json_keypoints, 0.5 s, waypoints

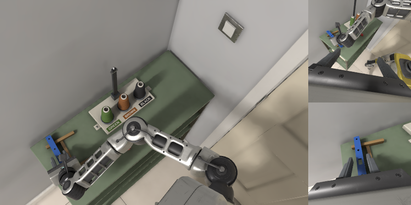R 600 -154 40, 62 -48 -62, -61 -79 0, 40. L 409 73 277, -5 -79 -62, -100 3 4, 110. Camera 270 7 1179, 4 -41 -91, -94 -31 10
{"right": {"points": [525.2, -96.4, 114.3, 618.5, -129.9, 40.3, 581.8, -177.7, 40.2]}, "left": {"points": [414.4, 167.4, 351.5, 343.9, 75.0, 280.0, 473.8, 71.3, 274.8]}}

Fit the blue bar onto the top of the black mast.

{"right": {"points": [525.6, -96.3, 104.0, 620.2, -128.2, 30.1, 581.1, -179.3, 30.1]}, "left": {"points": [414.2, 167.4, 351.7, 343.8, 74.8, 280.3, 473.7, 71.4, 275.1]}}
